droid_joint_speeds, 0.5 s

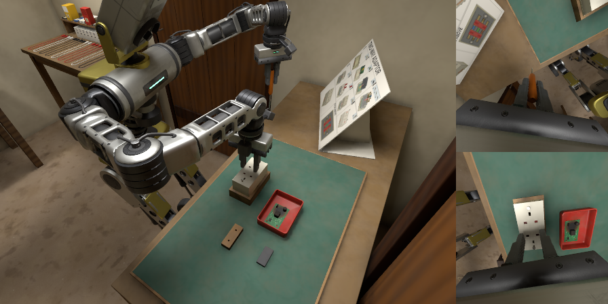R joints 98 24 -95 97 -83 88 -13, 434 -56 117, 0 0 -100, 100 -8 0, 30. L joints 108 55 -84 108 106 -106 4, 399 240 236, 0 1 -100, -79 -62 0, 15. Torso joints 366. Base. Camera 618 -555 668, -33 65 -68, 91 41 -5

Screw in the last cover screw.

[-0.03, 0.13, 0.04, 0.10, -0.04, 0.03, -2.20, 0.73, 0.00, 0.00, 0.00, 0.00, 0.00, 0.00, 0.00, 1.00, -0.001, 0.000, 0.000, 0.000]
